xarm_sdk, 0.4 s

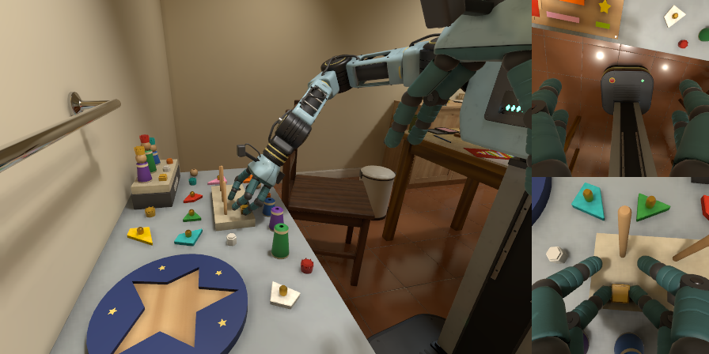R 527 -351 50, 60 -5 -80, -9 -100 0, 34, tips 19 -25 131, 19 25 131, -19 16 133, -19 -16 133. L 432 58 296, 0 0 -100, 0 -100 0, 112, tips 19 66 131, 19 -66 131, -19 -66 131, -19 66 131. Base. Camera 700 203 368, -37 -84 -39, -92 39 2
right.set_servo_cartesian([527.3, -351.3, 49.7, 179.9, -37.0, -5.1])
right.set_gripper_position(255)
right.move_thumb(18.6, -25.2, 131.0)
right.move_index(18.6, 24.5, 131.3)
right.move_middle(-18.6, 16.4, 133.4)
right.move_ring(-18.6, -16.4, 132.9)
left.set_servo_cartesian([432.2, 57.8, 296.5, -179.9, 0.1, 0.0])
left.set_gripper_position(850)
left.move_thumb(18.6, 66.1, 131.0)
left.move_index(18.6, -66.1, 131.1)
left.move_middle(-18.6, -66.1, 131.1)
left.move_ring(-18.6, 66.1, 131.0)
base.move(0.0, 0.0, 0.0)

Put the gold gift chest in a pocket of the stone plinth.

right.set_servo_cartesian([527.3, -351.2, 50.6, 180.0, -37.0, -5.1])
right.set_gripper_position(290)
right.move_thumb(18.6, -28.7, 131.0)
right.move_index(18.6, 28.0, 131.3)
right.move_middle(-18.6, 19.9, 133.4)
right.move_ring(-18.6, -19.8, 132.9)
left.set_servo_cartesian([432.3, 57.7, 296.4, -179.9, 0.1, 0.0])
base.move(0.0, -0.1, 0.0)
